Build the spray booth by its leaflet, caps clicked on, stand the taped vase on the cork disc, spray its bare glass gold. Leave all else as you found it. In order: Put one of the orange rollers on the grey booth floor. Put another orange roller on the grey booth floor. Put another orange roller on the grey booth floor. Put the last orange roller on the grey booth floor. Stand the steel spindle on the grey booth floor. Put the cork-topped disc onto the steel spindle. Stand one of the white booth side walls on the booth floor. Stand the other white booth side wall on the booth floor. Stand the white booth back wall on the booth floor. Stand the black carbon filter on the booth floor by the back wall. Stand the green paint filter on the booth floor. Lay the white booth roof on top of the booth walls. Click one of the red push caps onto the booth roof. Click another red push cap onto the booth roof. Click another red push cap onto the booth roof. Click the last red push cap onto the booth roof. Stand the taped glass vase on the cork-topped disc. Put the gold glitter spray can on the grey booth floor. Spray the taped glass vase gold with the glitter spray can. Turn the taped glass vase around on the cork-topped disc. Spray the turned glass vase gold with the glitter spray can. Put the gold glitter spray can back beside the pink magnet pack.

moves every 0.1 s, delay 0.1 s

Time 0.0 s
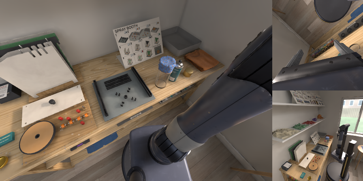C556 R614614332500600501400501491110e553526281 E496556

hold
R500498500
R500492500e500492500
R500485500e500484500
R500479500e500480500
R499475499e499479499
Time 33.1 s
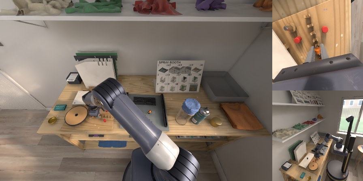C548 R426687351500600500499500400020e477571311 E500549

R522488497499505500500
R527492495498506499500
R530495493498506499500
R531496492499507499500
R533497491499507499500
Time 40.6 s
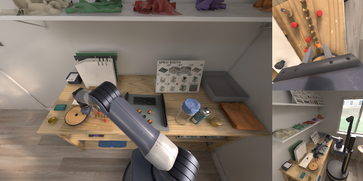C548 R413681351500600500499500400035e471577310 E500549

hold
hold
hold
R501499499
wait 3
R501506499
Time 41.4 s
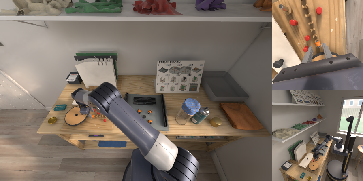C548 R413681351500600500499500400035e471577309 E500549

R502513499
R502517499
R501517500
R501514500
R501511499
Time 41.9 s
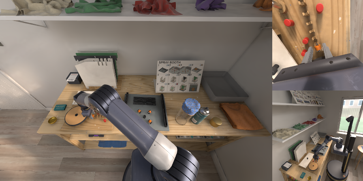C548 R413689351500600500499500400035e470581311 E500549

R501505499
hold
hold
R501499499500500500475
hold
hold
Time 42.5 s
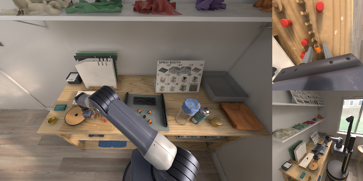C548 R413691351500600500499500400033e469583311 E500549

R501499500
hold
hold
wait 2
R501490499
R502482499
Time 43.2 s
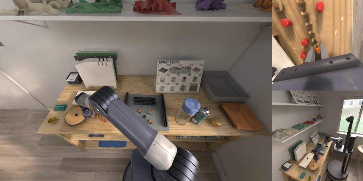C548 R413691351500600500499500400020e470582311 E500549

R508481499500498500500
R515484500500496499500
R522488499499495499500
R528491498499495499500
R532493497499494499500
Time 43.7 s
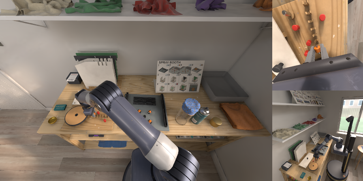C548 R421683351500600499505499400020e475572310 E500549

R535495496498493499500
R537496494498493499500
R538497493499493499500
R539497493499492499500
R540498493499491499500
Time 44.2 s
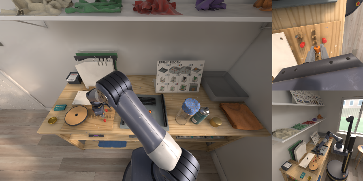C548 R440681348502600497519497402020e484561310 E500549

R541499493499491500500
R543499492499491500500
R545499492499490500500
R546499493499489501500
R543500494500490501500
